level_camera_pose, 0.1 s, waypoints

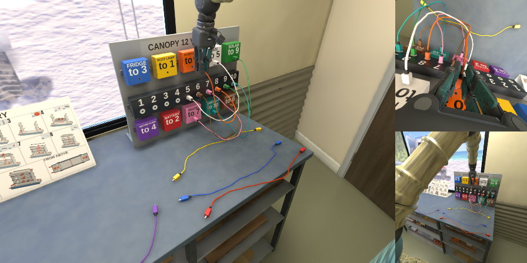R 11 245 855, -10 98 14, -82 0 -57, 14. Camera 1439, -1 55 84, 100 3 0
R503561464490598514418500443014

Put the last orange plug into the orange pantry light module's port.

R499562467490599514418500443000
